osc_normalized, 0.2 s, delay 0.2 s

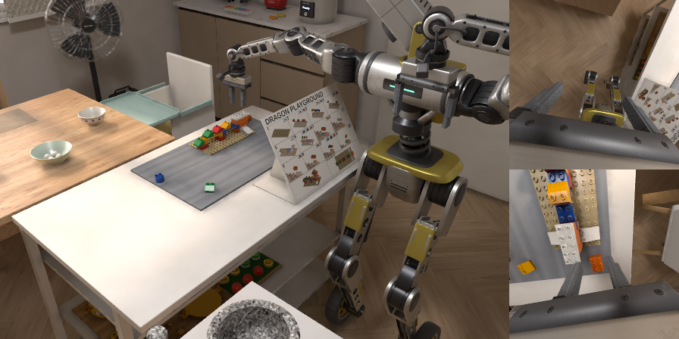R -17 -769 113, 0 0 -100, 11 -99 0, 44. L 307 147 446, 0 0 -100, 0 -100 0, 110. Base. Camera 1315 557 924, -63 -58 -52, -67 74 -1

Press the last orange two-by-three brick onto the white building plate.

[0.000, 0.000, 0.000, 0.000, 0.000, 0.000, 0.21, 0.000, 0.000, 0.000, 0.000, 0.000, 0.000, -1.00, -0.074, 0.000, 0.000]
